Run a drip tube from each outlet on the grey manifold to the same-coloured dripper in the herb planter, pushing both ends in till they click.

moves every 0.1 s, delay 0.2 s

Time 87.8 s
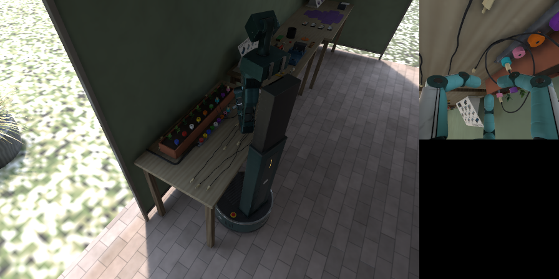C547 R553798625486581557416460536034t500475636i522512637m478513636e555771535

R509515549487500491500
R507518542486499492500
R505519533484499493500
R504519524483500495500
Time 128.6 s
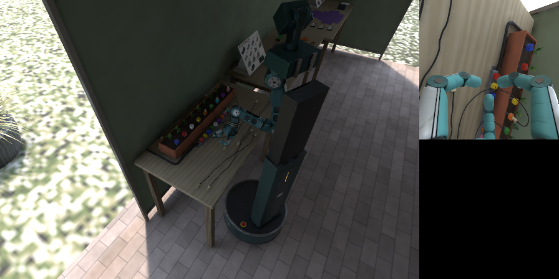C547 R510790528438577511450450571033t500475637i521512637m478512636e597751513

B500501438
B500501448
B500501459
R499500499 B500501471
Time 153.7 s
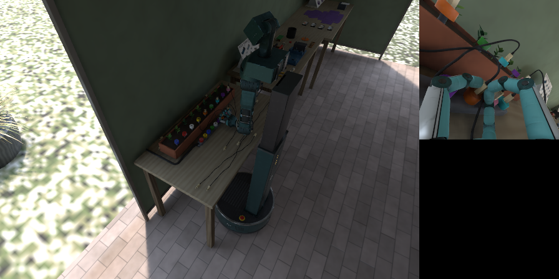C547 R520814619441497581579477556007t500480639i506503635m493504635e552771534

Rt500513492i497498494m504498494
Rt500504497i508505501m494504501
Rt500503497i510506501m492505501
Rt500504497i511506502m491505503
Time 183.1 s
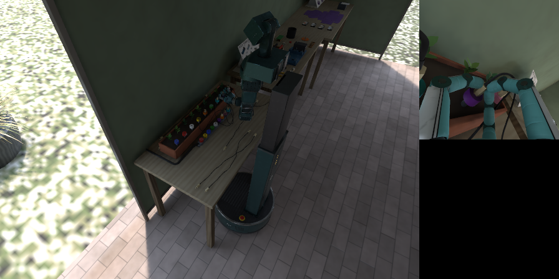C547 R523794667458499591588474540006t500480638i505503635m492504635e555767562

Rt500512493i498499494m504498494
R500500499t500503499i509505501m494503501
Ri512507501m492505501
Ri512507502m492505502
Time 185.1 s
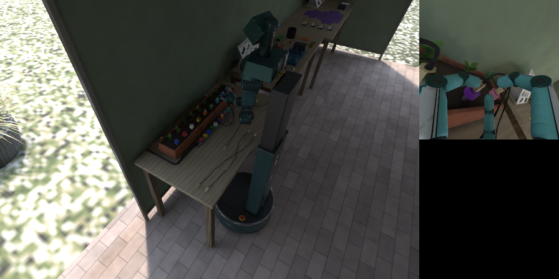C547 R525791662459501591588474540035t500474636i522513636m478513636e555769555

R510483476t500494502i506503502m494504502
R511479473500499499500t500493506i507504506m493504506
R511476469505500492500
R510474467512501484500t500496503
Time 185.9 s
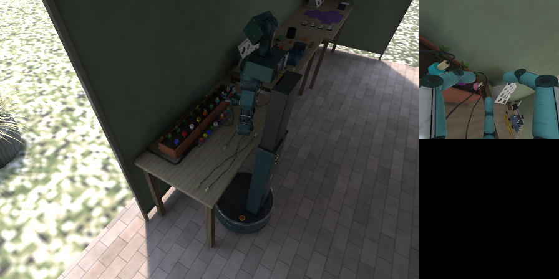C547 R533775639459497591578447534056t500464642i532518642m468518642e551771531

R502491475511499473500
R501494475509498472500
R501498475507496472500
R501502476506496472500
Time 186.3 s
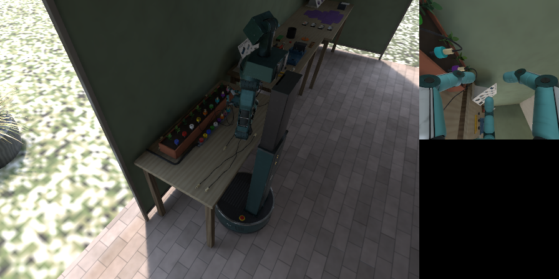C547 R534770628456499590550417523057t500464642i532518642m468518642e547770521

R500507477504495472500
R499510477502493472500
R499513478501491472500
R499516480499490473500
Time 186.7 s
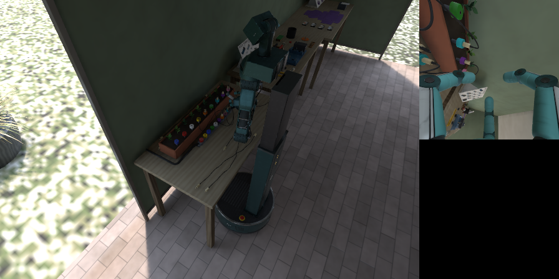C547 R534772618452512587511402519057t500464642i532518642m468518642e544767512

R499519481498488474500
R499521482497487474500t500501500i499500500
R499523484496486475500i499500499m500500499
R499524485496485476500t500502497i498499496m502499496
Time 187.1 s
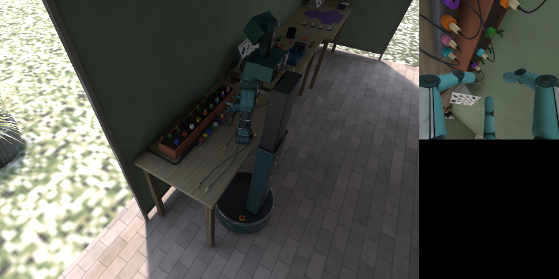C547 R533780609447533578470407519057t500464642i532518642m468518642e546766507

R498526485495483476500t500504498i497498499m503498499
R498528486494483477500t500509497i489493496m512493496
R498529487493483478500t500502498i497498497m504498497
R498531488492482478500t500500497
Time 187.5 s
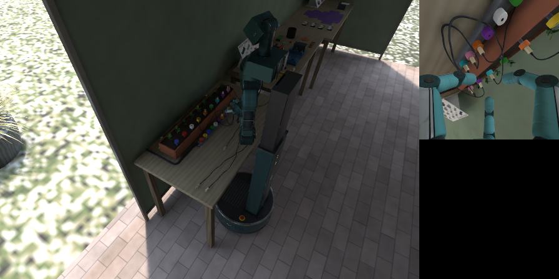C547 R533791602446557562435425513051t500467640i529517640m471517640e551766505

R498531489492482480500t500499498i500500498m500500498
R498531490492484482500t500501499i497498499m503498499
R498529490492490488500t500503500
R498524492493495493500
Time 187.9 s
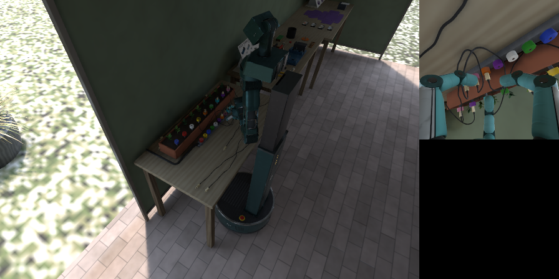C547 R532804596453578542414448501043t500469637i525515637m475514637e557767509

R499514495495498497500t500505500
R500505498t500504498i496498498m504498498
R500501500t500501499i499500500m500500501
Rt500502498i496498498m504498498
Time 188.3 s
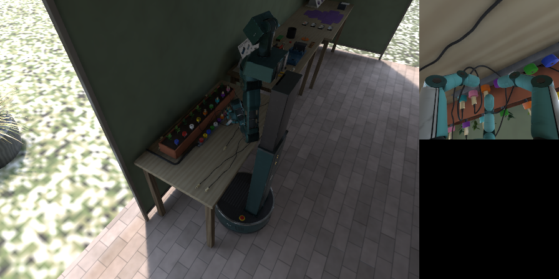C547 R532813593458585531410457498035t500473637i522513636m479512636e559768513

Rt500500501i501501501m498501501 B499500500
B492500500
B478500500
B462500500
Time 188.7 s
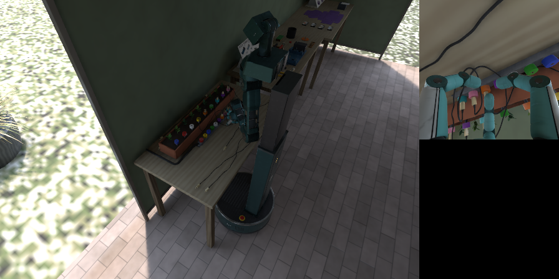C547 R532813593458585531410457498031t500475636i520511635m480511635e559768513

B450500500
B443500500
B441500500
B445500500
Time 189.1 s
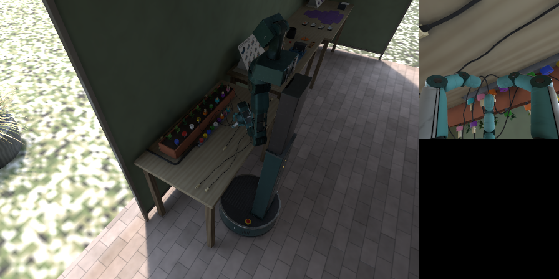C547 R545813584458585531410457498033t500475636i521512636m478512636e570768506

B453500500
B466500500
B482500500
B495500497
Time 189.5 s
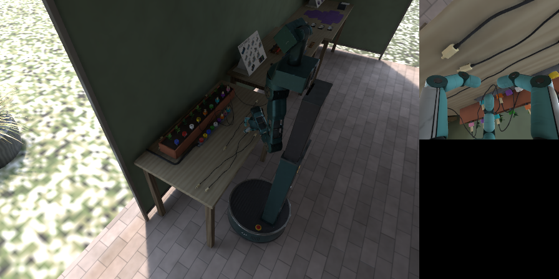C547 R564813572458585531410456498033t500475636i521512636m478512636e590768493

B501500487
B502500474
R500500501 B501500460
B500500449
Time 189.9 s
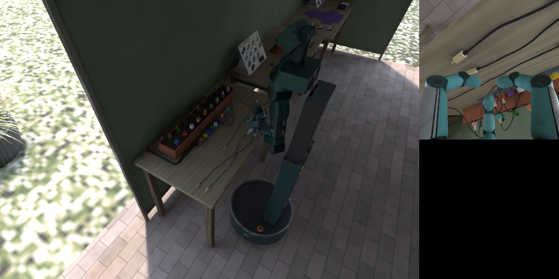C547 R567813572459585532410457500033t500475636i521512636m478512636e593768490

B499500439
B499500432
B500500426
B500500422
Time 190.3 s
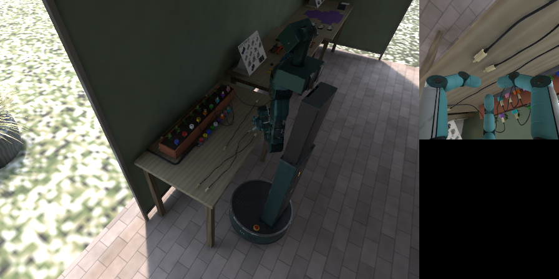C547 R579813576464585538411456514033t500475636i521512636m478512636e592768492

R501500500 B500500421
B500500421
B500500424
R500500500 B500500430
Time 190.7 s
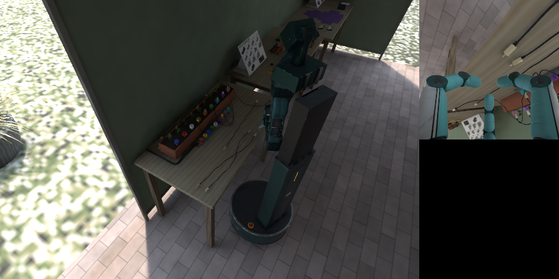C547 R597813580474585545416457534033t500475636i521512636m478512636e590768495

B500500437
B500500446
B500500457
R499500500 B500500469
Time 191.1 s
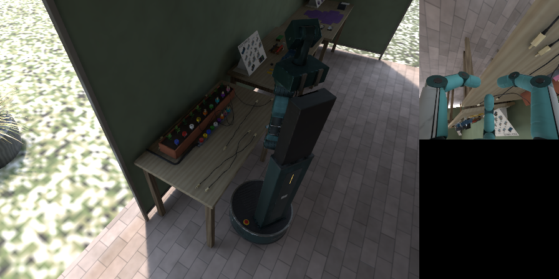C547 R612813580483585549425456550033t500475636i521512636m478512636e589768498

B500500482
B502500494
B512500500
B527500501
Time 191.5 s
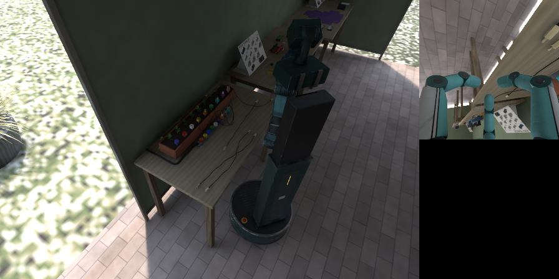C547 R619813579487585551429456556033t500475636i521512636m478512636e589768499

B541500501
B552500501
B559500501
B560500500
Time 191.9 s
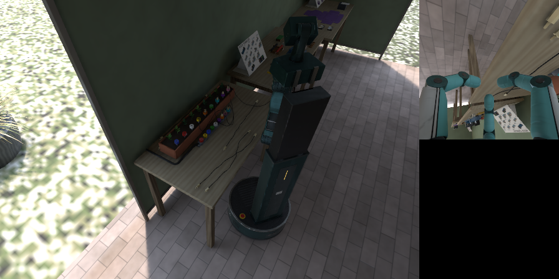C547 R615813590487585551429456555033t500475636i521512636m478512636e586768508

B556500500
B548500500
B536500500
B521500500
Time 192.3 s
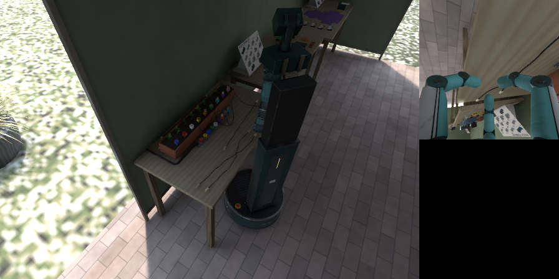C547 R607813614487585550429457555033t500475636i521512636m478512636e578768532

hold
hold
hold
hold
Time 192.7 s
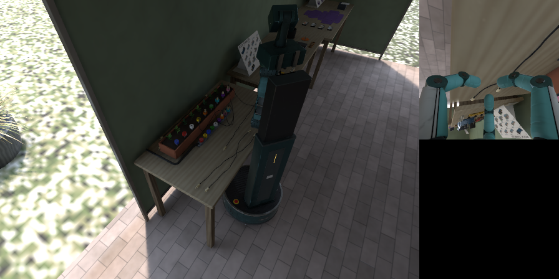C547 R604813622487586550429457555033t500475636i521512636m478512636e575768542

hold
hold
hold
hold
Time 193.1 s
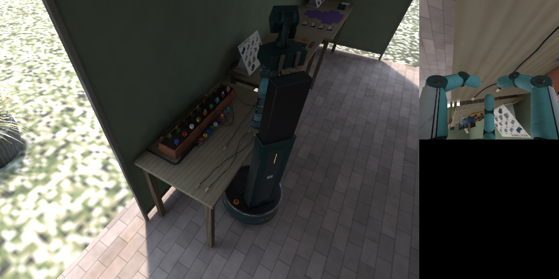C547 R605813621487585551429457555033t500475636i521512636m478512636e575768541

hold
hold
R505503513
R511507527499500500500
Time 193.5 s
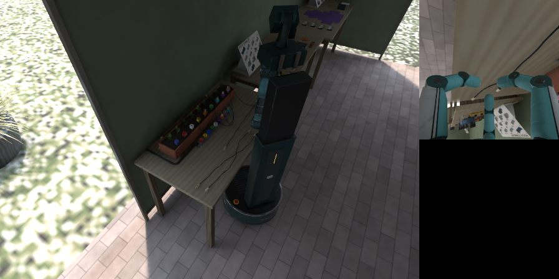C547 R605813621487585551429456555033t500475636i521512636m478512636e575768541

R517508542497500501500
R521506550496500502500
R524501555495500502500
R525497556495500502500
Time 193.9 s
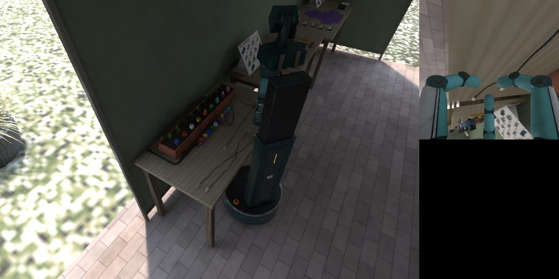C547 R610815633486586549429457556033t500475636i521512636m478512636e579770552

R524492555494500502500
R524489554494500502500
R524485553495500502500
R524483551495500502500
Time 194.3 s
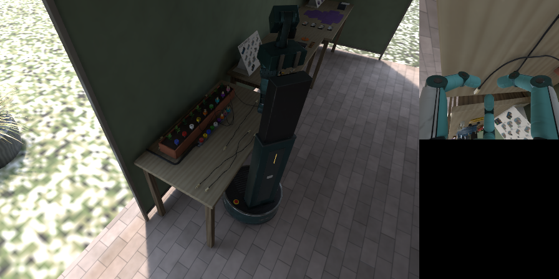C547 R620814656483589541431459559033t500475636i521512636m478512636e591769580

R521488545496500502500
R517496536497500501500
R511508522498500500500
R505515510
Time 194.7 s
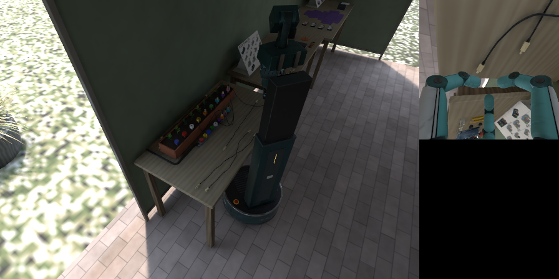C547 R630809676480591535432461562033t500475636i521512636m478512636e602758604

R501512503
hold
hold
hold
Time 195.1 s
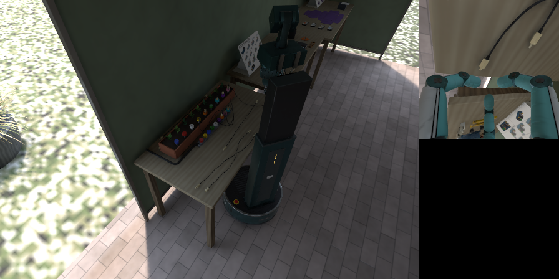C547 R632813681480592534432462562033t500475636i521512636m478512636e605752611

R494515497496499496500
R490529494492498492500
R490532495491499491500
R494526498492500491500
R498519499494500493500
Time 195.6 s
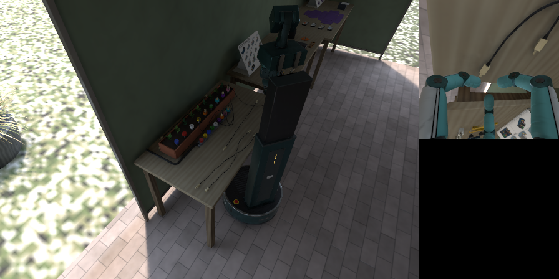C547 R630819679485595529429469563033t500475636i521512636m478512636e603752612

R500514499496500496500
R500508500498500498500
R500504500499500498500
R500502500
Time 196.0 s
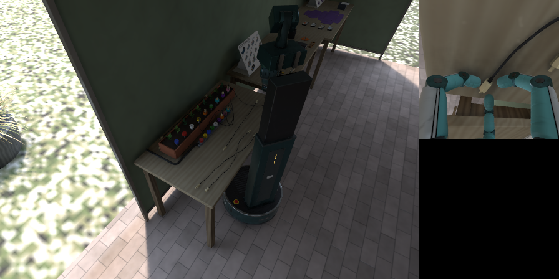C547 R629828678494598520426482565033t500475636i521512636m478512636e601748618

hold
hold
Rt500503500i498499500m502499500
Rt500505500i496498500m504498500
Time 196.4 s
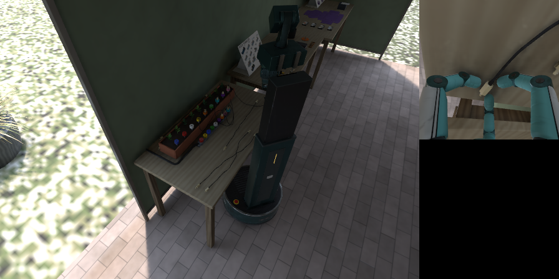C547 R629829678496598519426484566033t500475636i521512636m478512636e601747620

hold
Rt500503501i496498500m504498500
Rt500503501i496498500m504498500
Ri496498500m504498500
Rt500503500i496498500m504498500
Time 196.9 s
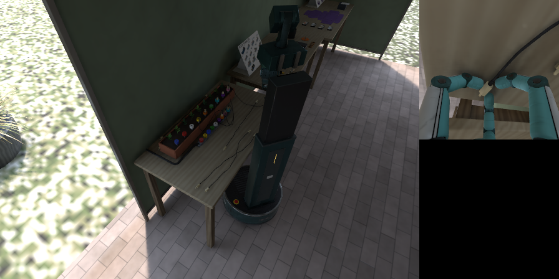C547 R629829678496598519426484566024t500480636i518510636m482510636e601747620

Rt500499500i496498500m504497500
Ri501500500m505497500
Rt500504498i495497497m506497496
Ri494497496m505497495
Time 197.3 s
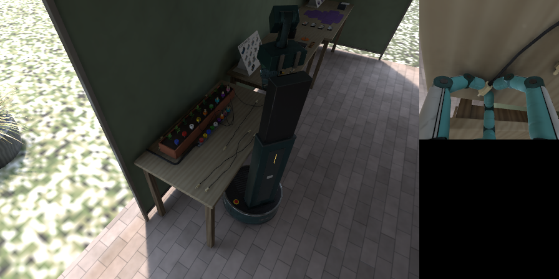C547 R629829678495598519426484566018t500482637i514508637m485509637e601747620

R500498499501500501500t500506497m505497495
R500494500502500502500t500504498i497498499m504498497
R500489500503500504500i498499499
R500483501505500505500
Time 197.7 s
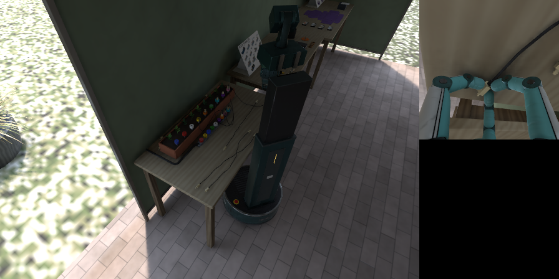C547 R629829678495598519426483565014t500482636i511506635m487507636e601748619

R500479499506500506500
R500477500506500507500
R501485500504500505500
hold
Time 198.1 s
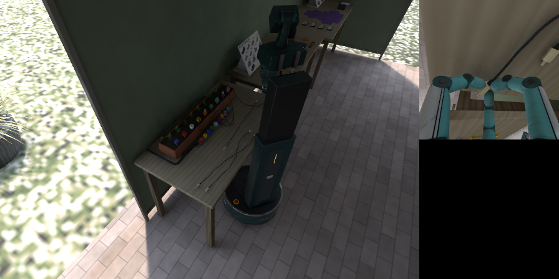C547 R628822678489596526428474564014t500482637i511506635m487507636e601752613

R500500500
hold
R500501500
R500507500498500498500
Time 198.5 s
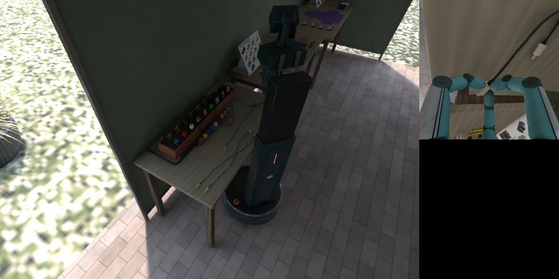C547 R629818678485594529429469563014t500482637i511506635m487507636e602753611

R500513500496500496500
R499517501495500494500
R499517501495500494500
R500514501495500495500
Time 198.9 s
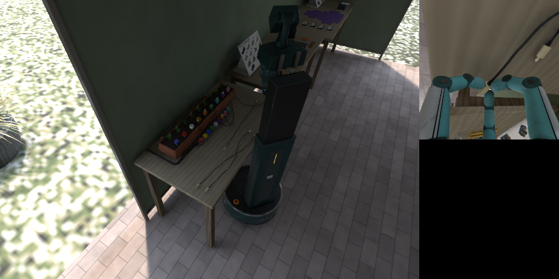C547 R629821678487596526428473564014t500482637i511506635m487507636e601752613

R500511500496500496500t500503498m503498498
R501506500498500497500t500501499i499500499m501499499
Rt500499500i501500500m499500500
Rt500499500i501501500m499501500
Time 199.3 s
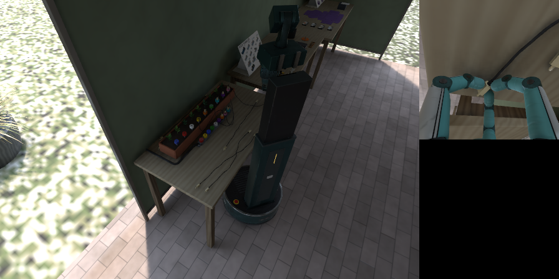C547 R629827678494598520426483565014t500482637i511506635m487507636e601748618

Rt500498500i502501500m498501500
Rt500497500i503502500m497502500
Rt500495500i507504501m494504500
Rt500495500i508505501m493504500
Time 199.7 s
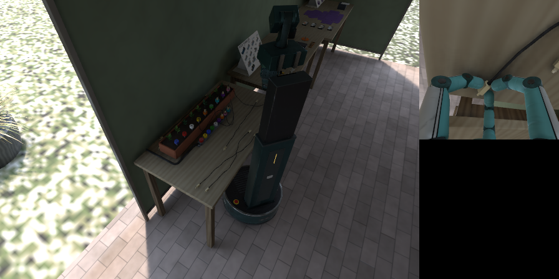C547 R629828678495598519426484566017t500480637i512507635m486508636e601747619

Rt500497499i507504501
hold
hold
hold
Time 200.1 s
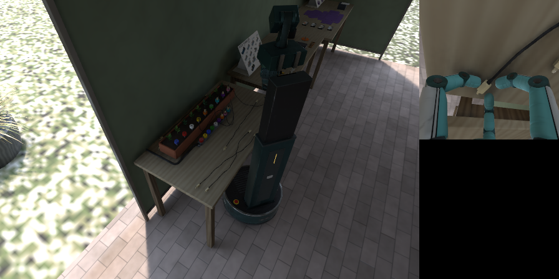C547 R629828678495598519426484566031t500475637i520511636m480512636e601747619

R500498500
R500490501502500503500
R500482502505500506500
R501477502507500508500
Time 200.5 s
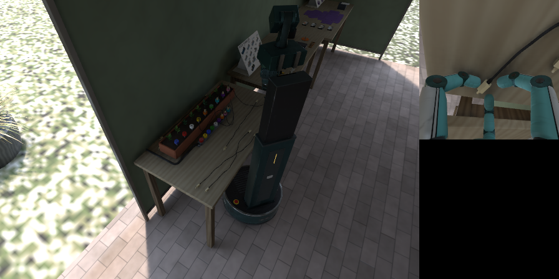C547 R629827679495598519426483565033t500474636i521512636m479512636e601748619

R501476502508500508500
R501476503508500508500
R501479503507500507500
R501487502504500505500
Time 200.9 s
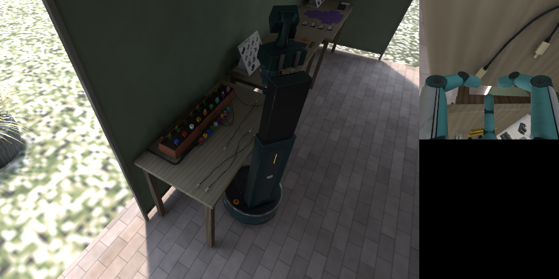C547 R629818680485594529429469563033t500474636i521512636m479512636e602752613

R500495501
hold
hold
R500507499498503498500
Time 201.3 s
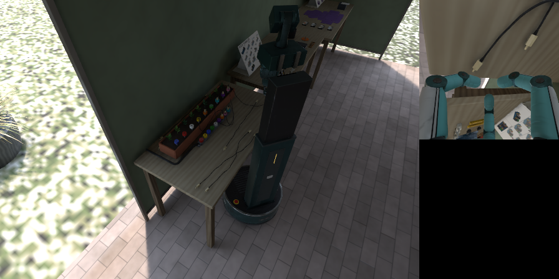C547 R629813681479592534431462561033t500474636i521512636m479512636e603753611

R500514497496506496500
R500518497494508494500
R501518497494508494500
R501521498494505494500
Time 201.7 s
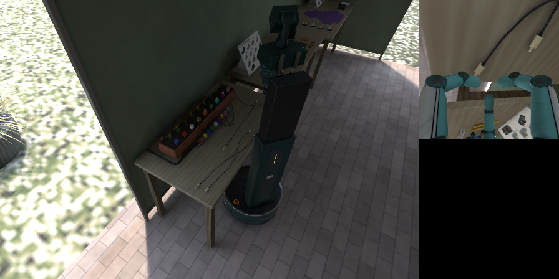C547 R629817680484594532433466566033t500474636i521512636m479512636e603753611

R500522498493502494500
R500519499494500495500
R500513500495500496500
R500508500
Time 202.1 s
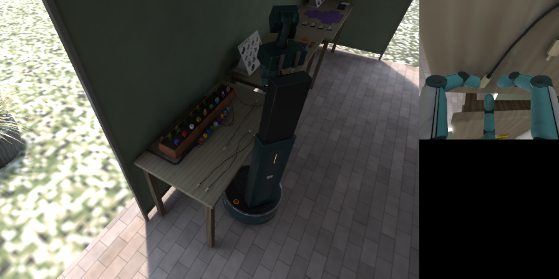C547 R630826679494597523435479573033t500474636i521512636m479512636e602749617

R500505500499500498500
R500503499499500499500
hold
Rt500500501
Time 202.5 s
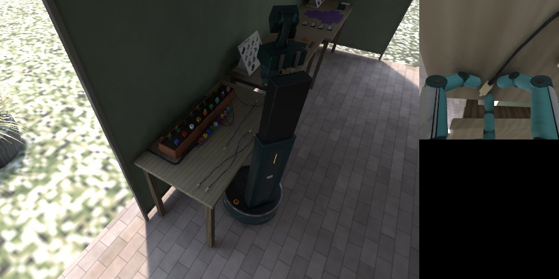C547 R630829678498598519435484574033t500475636i521512636m479512636e602745622

Rt500503501i498499500m502499500
Rt500505501i496498500m504498500
hold
Rt500504500i496498500m504498500
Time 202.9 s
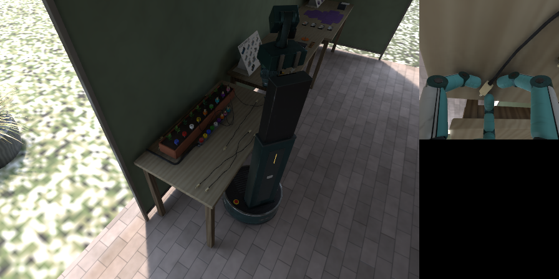C547 R630829678498598519435484574031t500476636i521512636m479512636e602744622

Rt500503500i496498500m504498500
Rt500503500i496498500m504498500
Rt500503500i496498500m504498500
Rt500499500i496498500m504497500
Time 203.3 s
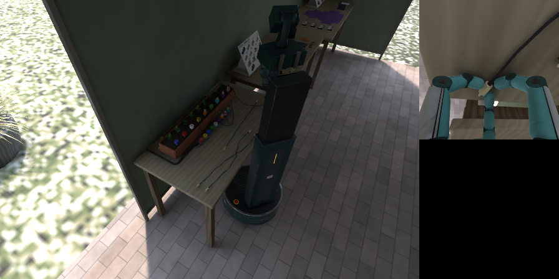C547 R630829678498598519434484574021t500481636i516509636m484509637e602744622

Ri496497500m505497500
Ri495497500m500500499
Ri495497500
Ri495497500
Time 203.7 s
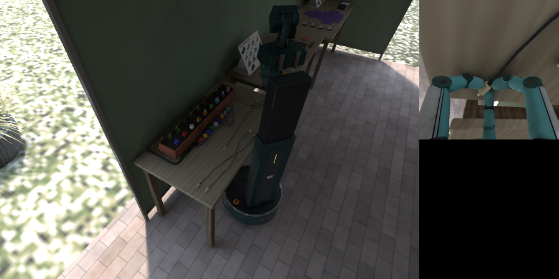C547 R630829678498598519434484574016t500481637i512507637m487507637e602744622

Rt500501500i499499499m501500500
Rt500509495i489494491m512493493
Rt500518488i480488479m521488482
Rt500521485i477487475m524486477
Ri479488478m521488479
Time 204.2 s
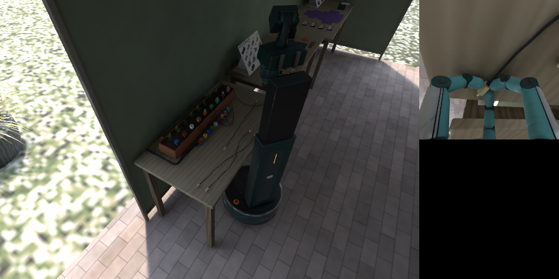C547 R630829678498598519434484574013t500481637i509505636m488507636e602744622

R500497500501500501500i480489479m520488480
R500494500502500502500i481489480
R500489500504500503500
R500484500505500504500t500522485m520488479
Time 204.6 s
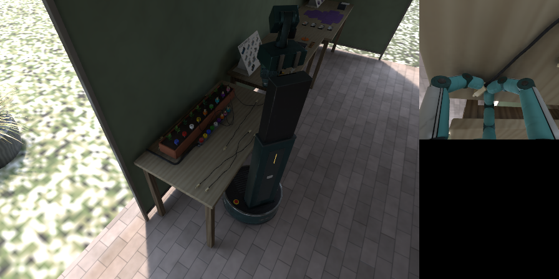C547 R630829679497598519435483574006t500480636i505503634m492505634e602745622

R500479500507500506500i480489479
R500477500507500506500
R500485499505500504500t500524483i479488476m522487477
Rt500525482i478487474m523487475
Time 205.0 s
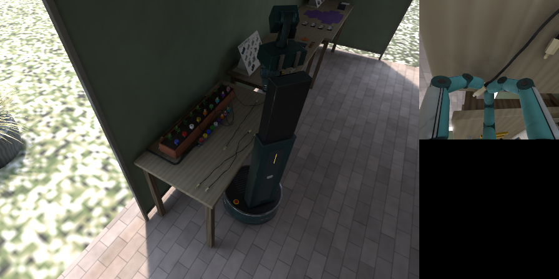C547 R629822679492596526436474572006t500481637i504503635m492505635e602751615

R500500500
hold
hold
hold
